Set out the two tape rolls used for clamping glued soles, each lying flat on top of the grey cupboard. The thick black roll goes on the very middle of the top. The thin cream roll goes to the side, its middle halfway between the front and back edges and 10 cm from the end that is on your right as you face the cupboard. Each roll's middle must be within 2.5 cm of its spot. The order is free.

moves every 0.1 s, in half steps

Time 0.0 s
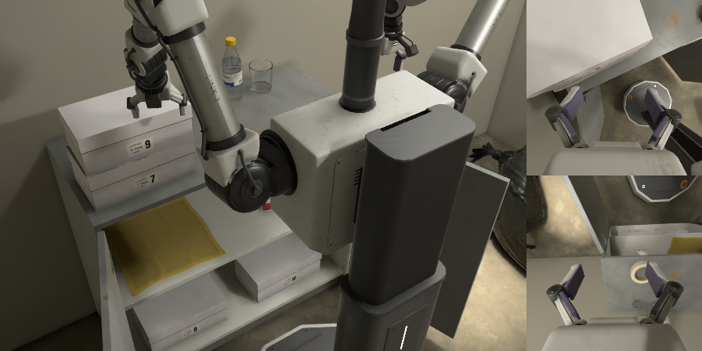C539 R584700601500600500415500447096e642603570 L440686536497591541600500509096e463577467

R501498497500500500460 L501498497
R489492505503500501500 L504502491498504501500
R472482515507500503500 L508508483497512502500
R452472529511502507500 L514514473496522500500
R435462540513502510500 L517518463493530500500
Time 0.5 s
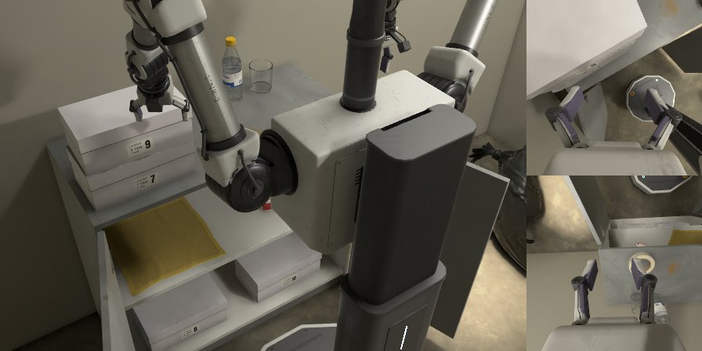C539 R577697605497600505415500447056e633596568 L442689533500592538600501499096e461577466

R422456545516502511500 L522522459491534501500
R415454550519502512500 L525524457489536502500
R414454551520502514500 L528524457489536502500
R417454551520502514500 L528522457489536502500
R425458546517502513500 L525518461491532501500
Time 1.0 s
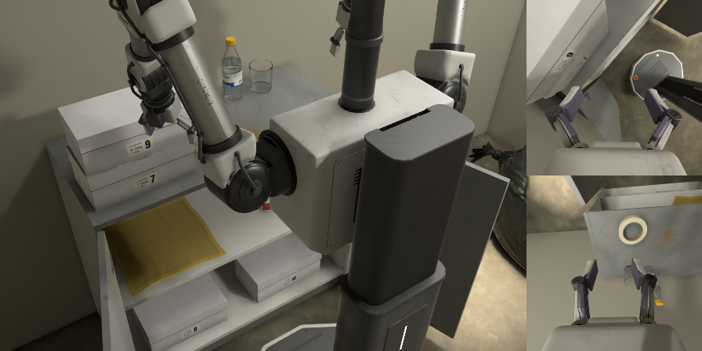C539 R556686618489597520414501449056e605583562 L449695522509595528594501467096e458578463

R433462539516502511500 L521516466491528501500
R443468530513500510500 L518514472494524501500
R455474526512500509500 L514510477496518500500
R473484517 L509506485496512500500
R487492506 L505502492
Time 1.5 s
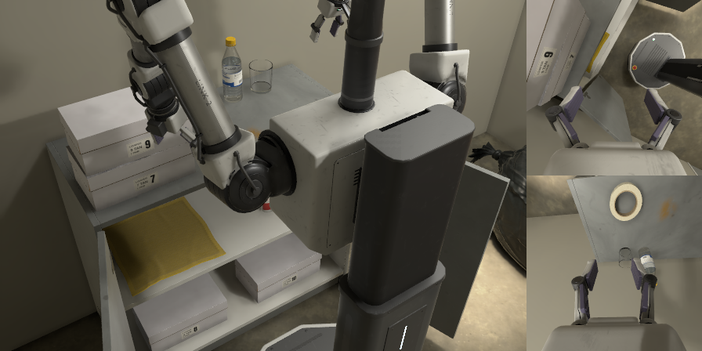C539 R544680625484594529414501449056e591581558 L452698517512597522588500452096e456579463

hold
R503498498501500502500
R503498498
hold
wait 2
R502498496 L501498497
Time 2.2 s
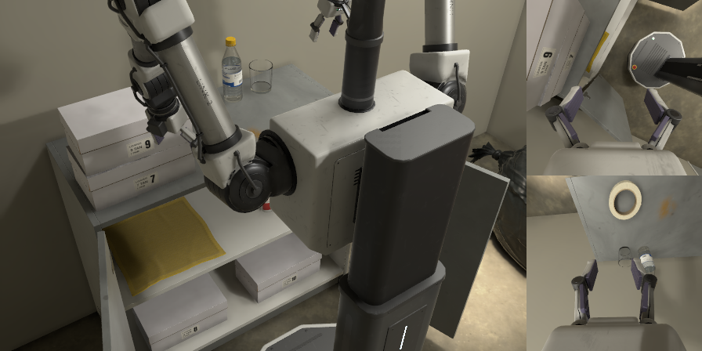C539 R544680625483594530414500450056e591581558 L452698517512597522588500452096e457579464

hold
L502498496
hold
R502498499
hold
L501500497
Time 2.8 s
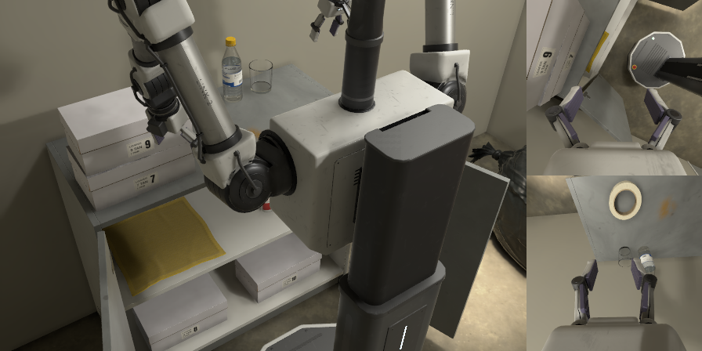C539 R544680625483594530414500450056e591581558 L452698517512597522588500452096e457579463

R501504497 L501504497
R501514497e498516504 L501514497e496516500
R501524497e499530503 L499524498e497530499
R502534499e500540500 L501534497e499540498
R502540499e499544503 L501542497e497544502
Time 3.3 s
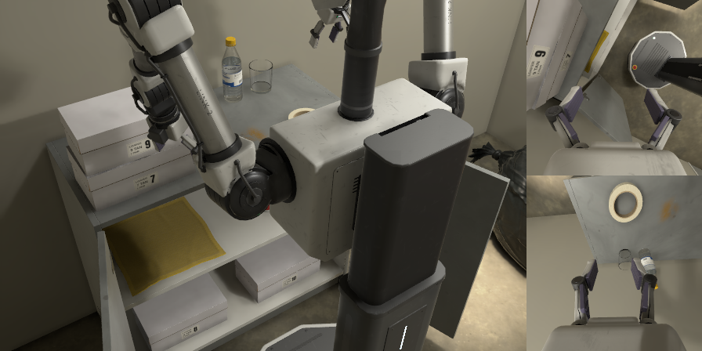C539 R544686625483594530414500450056e591586558 L452704517512597522588500452096e456584463

R502550499e497548507 L501550497e494548509
R501554497e496550509 L502554499e493550511
R501550497e497548507 L502550499e494548509
R501546497e498546504 L501546497e496546505
R502542499e498544504 L501540497e498544501
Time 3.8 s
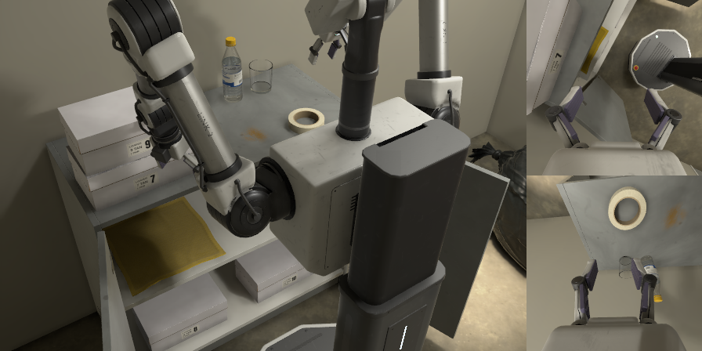C539 R544699625483594530414500450056e591598559 L452717517512597522588500452096e455596465

R502540496e499544503 L501540497e500544500
R502540499e499546503 L502542499e498544501
R502542499e498546504 L502544499e498546504
R502542499e498546504 L501542497e498546501
R501542497e498546504 L499542498e498544501
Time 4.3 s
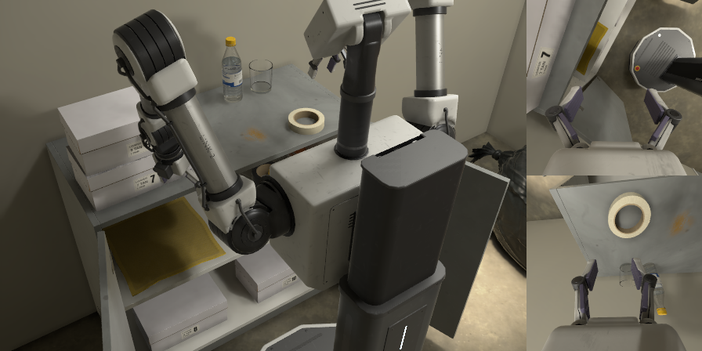C539 R544710625483594529414500450056e591609559 L452728517512597522588500452096e455607465

R501542497e498546504 L501542497e498546504
R501542497e498546504 L501542497e499546503
R502542499e498546504 L502542499e498546501
R502542499e499546503 L502542499e498546504
R501542497e498546504 L502544499e498546504
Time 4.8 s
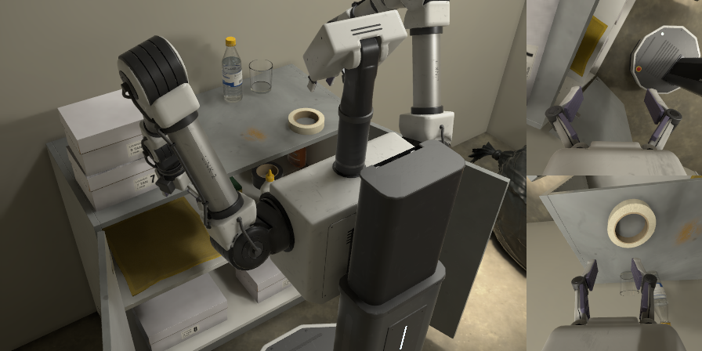C539 R544721625483594530414500450056e591620559 L452739517512597522588500452096e455618465

R501542497e498546501 L501542497e498544501
R501542497e499546503 L499542498e498546501
R502542499e499546503 L499540498e498544501
R502542499e498546504 L502542499e498544501
R502544499e498546504 L502544499e498546504
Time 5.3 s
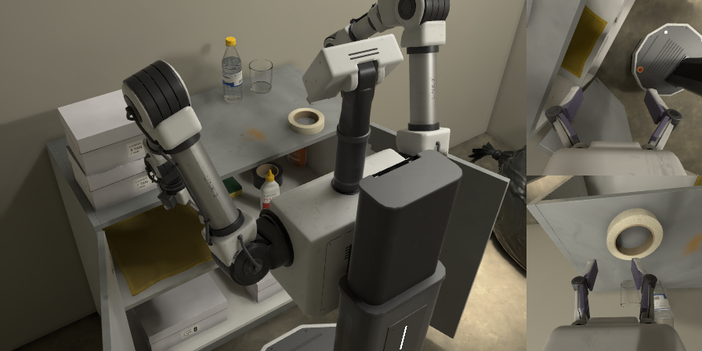C539 R544733625483594529414500450056e591632559 L452751517512597522588500452096e455630464

R501540497e498546501 L501542497e498544501
R501534497e499544498 L501536497e502542496
R502524499e501536497 L501524497e506534491
R502514499e500524500 L502514499e504522495
hold
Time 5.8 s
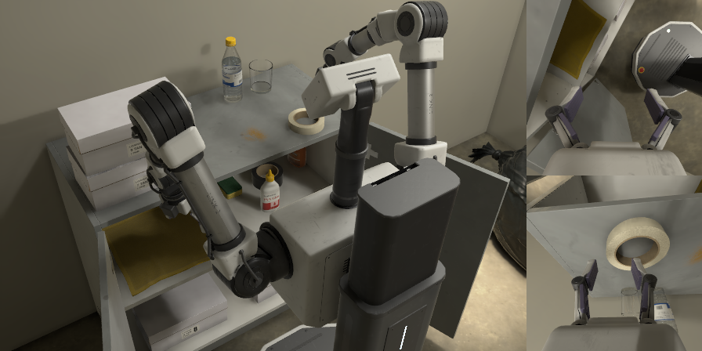C539 R544739625483594530414500450056e592641558 L452757517512597522588500452096e457639463

hold
hold
hold
hold
R501522502
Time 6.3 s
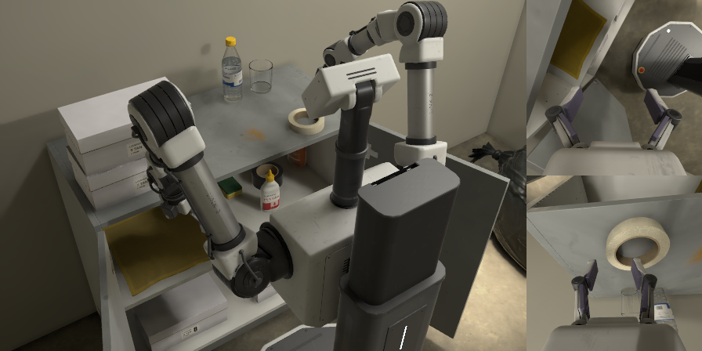C539 R544739625483594530414500450056e592641558 L452758517512597522588500452096e457639463

R500546504
R500552507
R500540504
R502520499
R501504497501500502500
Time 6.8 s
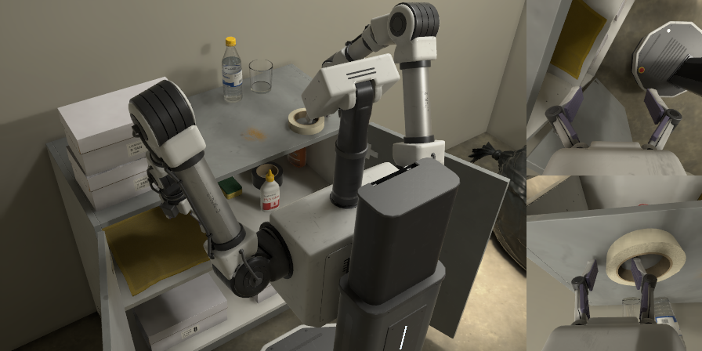C539 R544749626483594529414500450056e589645564 L452758517512597522588500452096e457639463

R502498499
hold
hold
R501500497500500500460
R501498497500500500460
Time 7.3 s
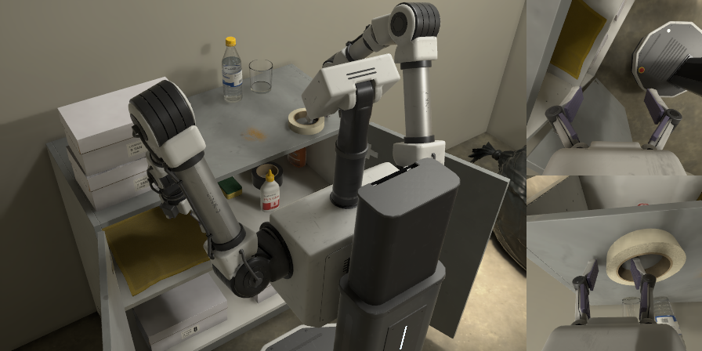C539 R544749626482594530414500450046e590645564 L452758517512597522588500452096e457639463

R501498497500500500460
R500498500500500500464
hold
hold
R502488503
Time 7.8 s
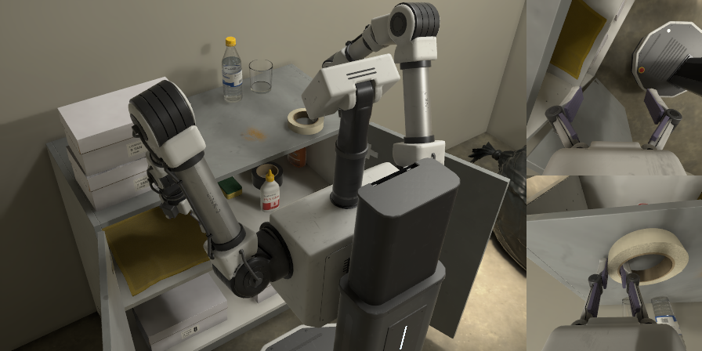C539 R544749627483594529414500450019e589645564 L452758517512597522588500452096e457639463

R502470511
R501458532500504500500
R501458563500506500500
R502468588500508500500
R502480602503510501500
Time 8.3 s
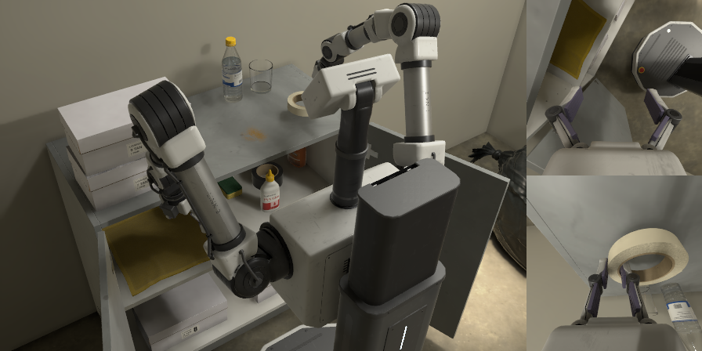C539 R544741641484594529412499453019e591647568 L452758517512597522588500452096e457639463

R502488602503510501500
R501494598503510501500
R502502583503508501500
R501512567502506499500
R502520548502504499500
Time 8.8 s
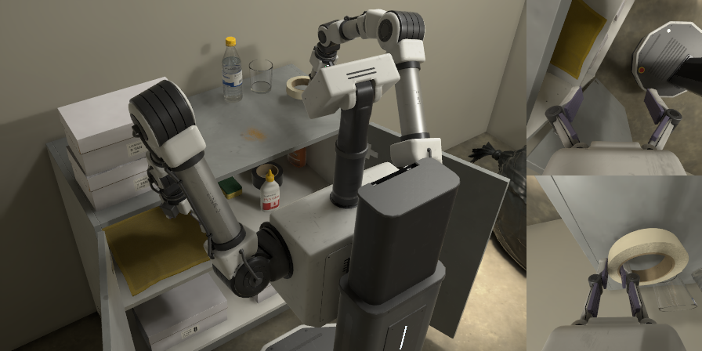C539 R545742663486594530409500459019e587657581 L452758517512597522588500452096e457639463

R501526525
R501522509503502501500
hold
hold
hold
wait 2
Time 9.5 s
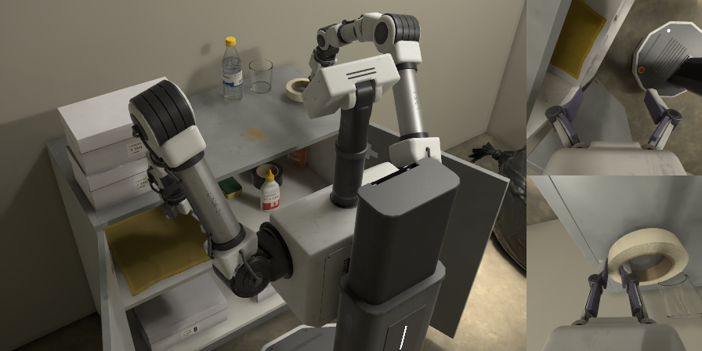C539 R545745665487594531408500460019e585661584 L452758517512597522588500452096e457639463

R499502498
R499508498
R501510497
R501510497
R501510497
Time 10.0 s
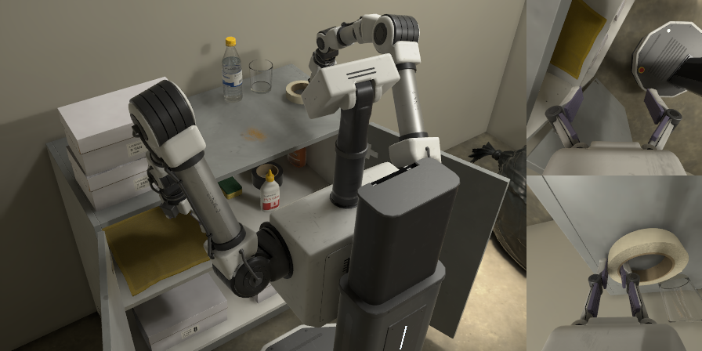C539 R544748665487594531408500460019e585661585 L452758517512597522588500452096e457639463

R501510497
R502510499
R502508499
R501498497
hold
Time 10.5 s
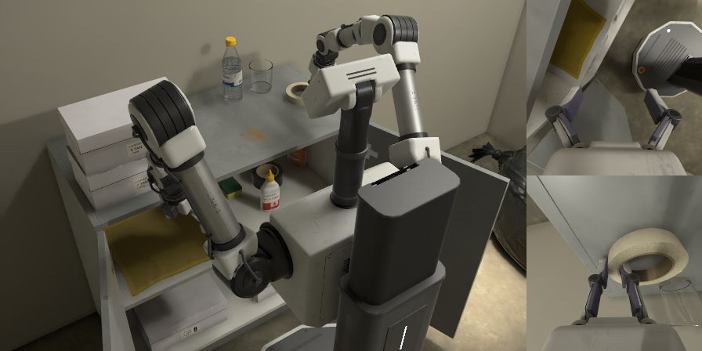C539 R544749665487594532408500460019e585662586 L452758517512597522588500452096e457639463

hold
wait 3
R501498497500500500537
hold
hold
hold
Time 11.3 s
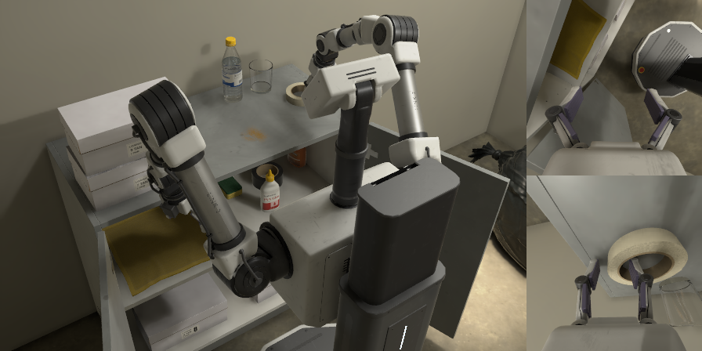C539 R544749665487594531408500460049e585662586 L452758517512597522588500452096e457639463

R502496499
R502476496
R504454491
R503438470495502503500
R500438446490506506500
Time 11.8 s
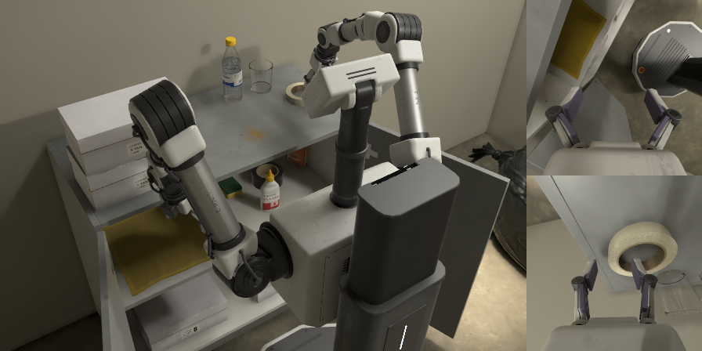C539 R545742663486594530408499461056e587658582 L452758517512597522588500452096e457639463

R496456420481512512500
R492478399474516516500
R489496390469518519500
R490502389469518519500
R490504389468518520500
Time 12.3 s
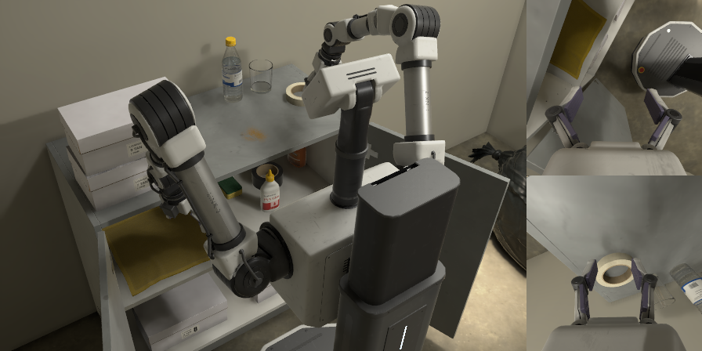C539 R543736642478596516405482473056e594649571 L452758517512597522588500452096e457639463

R490504391469516519500
R490508396468516517500
R488510397467518518500
R488510400467518518500
R488512400468518517500
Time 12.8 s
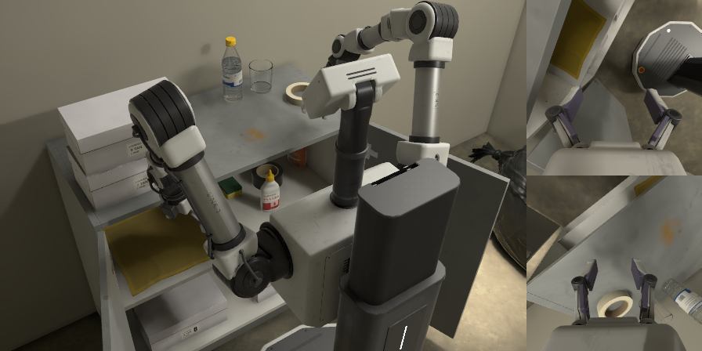C539 R540739613462592494408462498056e601645564 L452758517512597522588500452096e457639463

R490514403468520517500
R491514405468520517500
R493514408468520517500
R493514413470520516500
R492514418471522518500
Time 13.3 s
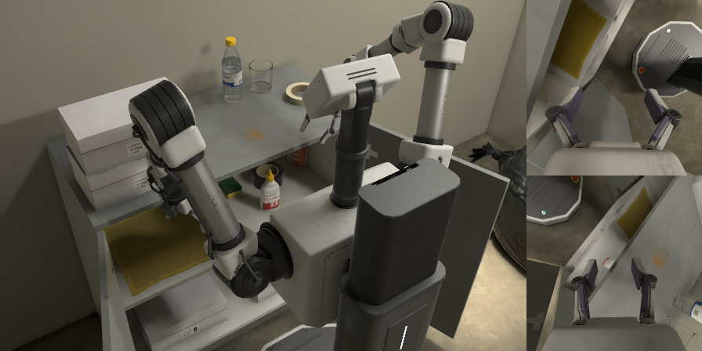C539 R537742592448583480415453523056e608644561 L452758517512597522588500452096e457639463

R492512425473524517500
R492508437474524516500
R490502452476524515500
R488498470478522514500
R488494484481520512500
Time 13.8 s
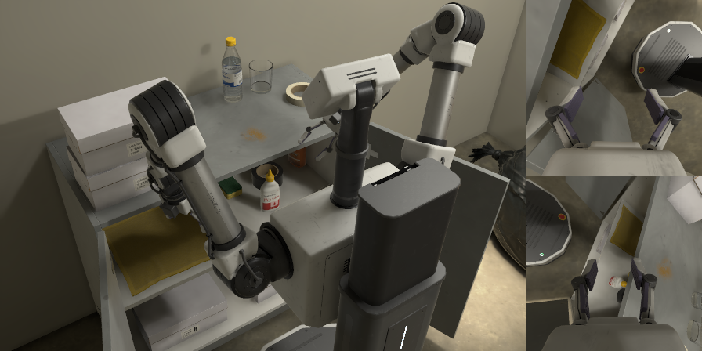C539 R534744576432569476431450552056e615646563 L452758517512597522588500452096e457639464

R489492493486518508500
R490492499490514506500
R494494501495508503500
R498498501498504501500
hold
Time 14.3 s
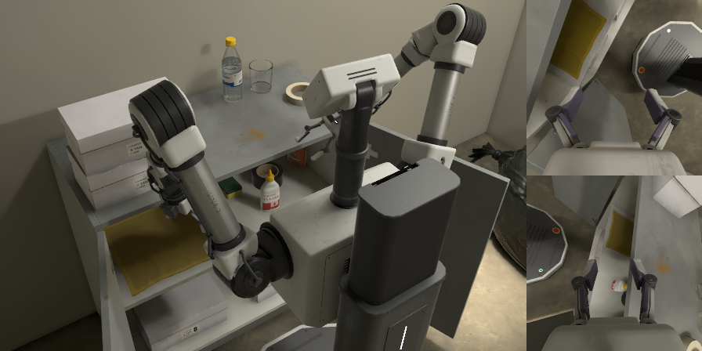C539 R532743576427564478439452563056e616647564 L452758517512597522588500452096e457639464

R501498497
hold
R501500497
R502504499 L501504497
R502510499e497514502 L501512497e499514503
